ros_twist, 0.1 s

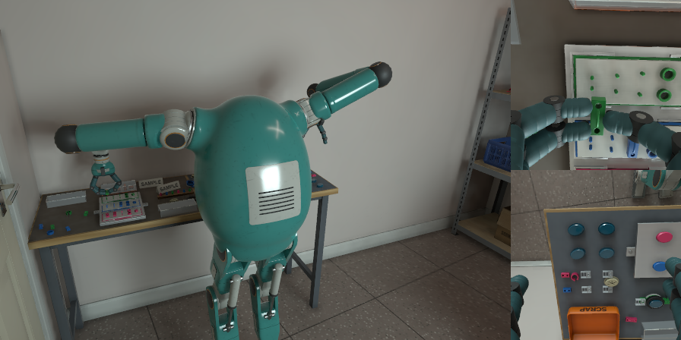R 251 -422 220, 0 -1 -100, 0 100 -1, 126, tips 0 -75 146, 12 74 147, -12 74 147. L 410 473 52, 2 0 -100, -5 -100 0, 8, tips 0 14 129, 12 -11 130, -12 -11 130. Base. Camera -1087 456 722, 85 -38 -38, -40 -92 1

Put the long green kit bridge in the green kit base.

right_twist: {linear: {x: 0.000, y: 0.000, z: 0.000}, angular: {x: 0.00, y: 0.00, z: 0.00}}
right_gripper: {position: 0.126}
right_thumb: {thumb_x: 0.000, thumb_y: 0.000, thumb_z: 0.000}
right_index: {index_x: 0.000, index_y: 0.000, index_z: 0.000}
right_middle: {middle_x: 0.000, middle_y: 0.000, middle_z: 0.000}
left_twist: {linear: {x: 0.045, y: -0.139, z: -0.046}, angular: {x: -0.02, y: 0.03, z: 0.06}}
left_gripper: {position: 0.000}
left_thumb: {thumb_x: 0.000, thumb_y: 0.000, thumb_z: 0.000}
left_index: {index_x: 0.000, index_y: 0.000, index_z: 0.000}
left_middle: {middle_x: 0.000, middle_y: 0.000, middle_z: 0.000}
cmd_vel: {linear: {x: 0.000, y: 0.000}, angular: {z: 0.00}}
